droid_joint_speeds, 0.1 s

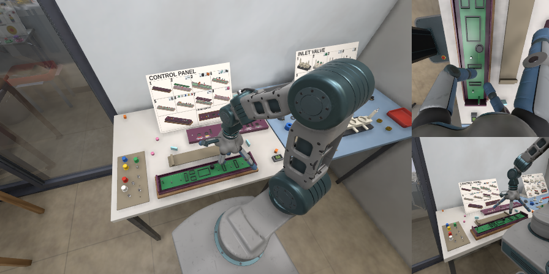R joints 80 -93 7 137 0 37 65, 349 -103 95, 0 0 -100, 62 -78 0, 27, tips 0 -23 157, 124 0 138, 0 23 157, -124 0 139. Torso joints 595. Base. Head -23 52. Camera 9 134 760, 56 -24 -79, -39 -92 0

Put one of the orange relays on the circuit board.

[0.41, 0.46, 0.12, -0.09, -0.06, -0.04, -0.74, 0.83, 0.000, 0.000, 0.000, 0.000, 0.000, 0.000, 0.000, 0.000, 0.000, 0.000, 0.000, 0.000, 0.008, 0.000, 0.000, 0.00, 0.00, 0.00]
